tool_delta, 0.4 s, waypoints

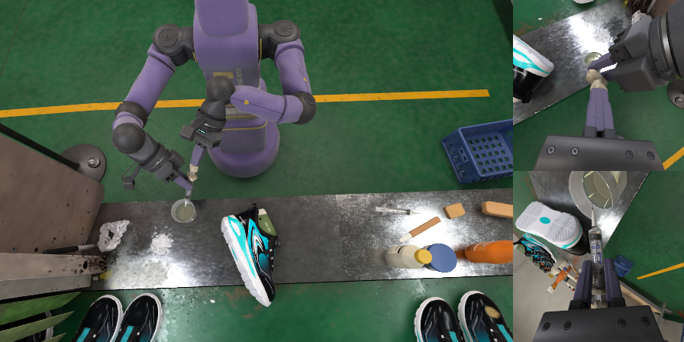R -181 656 188, 53 78 -34, -34 56 75, 15. L -151 612 233, -39 64 -66, -84 3 54, 0. Camera 776, -1 95 32, 100 1 0

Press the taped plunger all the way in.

R497499497500499500485 L499500492500500500501
